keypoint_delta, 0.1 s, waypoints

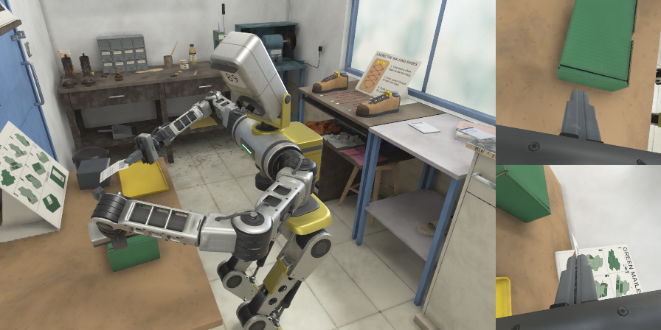R -443 582 1111, -48 12 -87, -15 -99 -5, 0. L -337 588 688, -24 82 52, 91 0 42, 0. Base. Camera 1563, -1 48 88, 100 1 0

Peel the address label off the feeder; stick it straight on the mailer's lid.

R518499468491498505492507505 L498501506503500501495500497 B500500500
